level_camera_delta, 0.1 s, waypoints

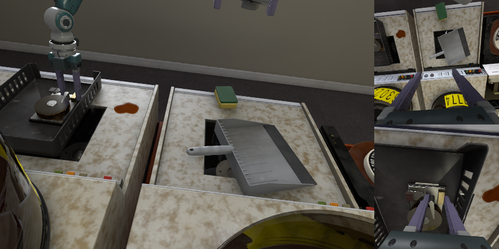R -328 488 653, -1 99 -16, 100 0 -10, 37. L 109 111 446, 0 100 0, 100 0 -7, 80. Camera 521, 6 66 75, 100 -10 0

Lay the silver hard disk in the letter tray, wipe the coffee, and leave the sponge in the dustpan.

R500502501501500501507 L500500500
